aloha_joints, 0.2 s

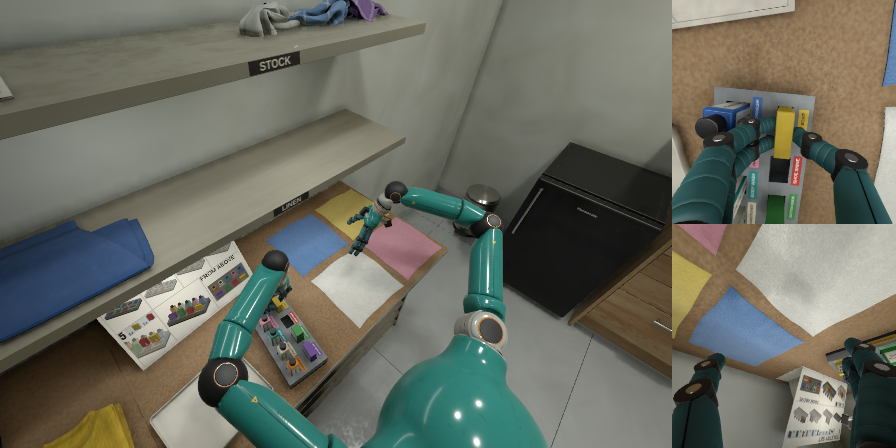R joints 141 91 -92 95 -61 67 71, 600 -253 158, 33 41 -85, -79 62 0, 126, tips 0 -75 146, 12 74 147, -12 74 147. L joints 137 52 -89 83 -78 84 -33, 606 83 71, 14 0 -99, -4 -100 0, 14, tips 0 15 145, 12 -15 147, -12 -16 146. Torso joints 294. Base. Camera 114 325 949, 50 -51 -70, -68 -74 5
[2.396, 0.913, -1.557, 1.457, -1.363, 1.470, -0.568, 0.11, 0.000, 0.015, 0.145, 0.012, -0.015, 0.147, -0.012, -0.016, 0.146, 2.462, 1.580, -1.611, 1.657, -1.059, 1.174, 1.241, 1.00, 0.000, -0.075, 0.146, 0.012, 0.074, 0.147, -0.012, 0.074, 0.147, 0.294, 0.000, 0.000, 0.000]

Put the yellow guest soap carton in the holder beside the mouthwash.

[2.384, 0.912, -1.559, 1.464, -1.372, 1.459, -0.562, 0.00, 0.000, 0.008, 0.142, 0.012, -0.008, 0.144, -0.012, -0.010, 0.144, 2.462, 1.580, -1.611, 1.657, -1.059, 1.173, 1.241, 1.00, 0.000, -0.075, 0.146, 0.012, 0.074, 0.147, -0.012, 0.074, 0.147, 0.294, 0.000, 0.000, 0.000]
